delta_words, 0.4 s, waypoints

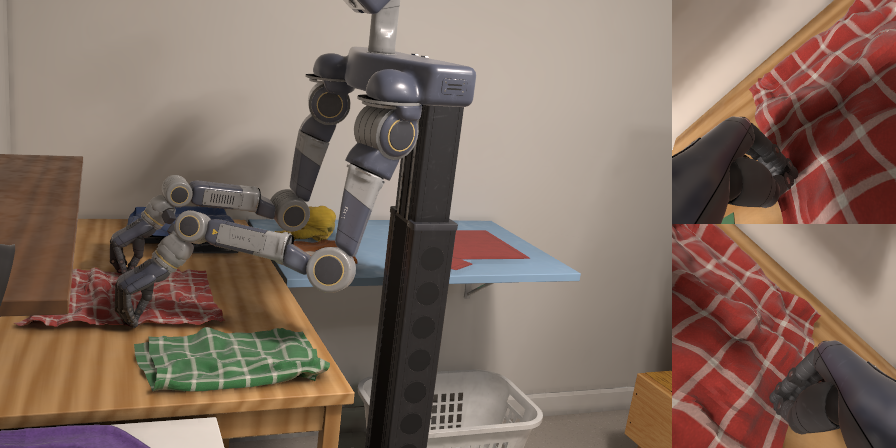R -458 659 1749, -2 100 -1, -95 -2 -30, 0, tips 13 44 123, 21 49 125, 4 48 124, -13 47 121, -28 49 109. L -371 659 1482, -2 100 0, 95 2 30, 0, tips 13 -46 123, 21 -49 125, 5 -49 125, -13 -47 121, -28 -49 109. Base. Camera 1493, 2 27 96, 100 -9 0

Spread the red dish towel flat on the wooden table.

R right 1 up 10 tipaway 0t506528485i498482491m501493496r500500500l500501500 L up 10 tipaway 0t506471485i498518492m500508496r500500500l500499500 B500500500
